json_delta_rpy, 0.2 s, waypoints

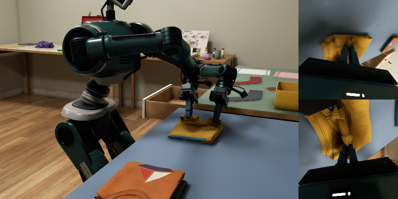R 373 32 853, 17 -56 -81, -5 -82 57, 8. L 484 32 852, -7 -56 -83, 2 -83 56, 8. Base. Camera 748 -1248 1262, -38 89 -25, 92 40 1

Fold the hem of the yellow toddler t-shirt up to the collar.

{"right": {"position": {"x": 0.4, "y": 0.8, "z": -4.4}, "rotation": {"roll": -0.6, "pitch": -0.1, "yaw": 0.0}}, "left": {"position": {"x": -0.9, "y": 0.7, "z": -4.4}, "rotation": {"roll": -0.2, "pitch": -0.2, "yaw": 0.1}, "grip": 0.08}}
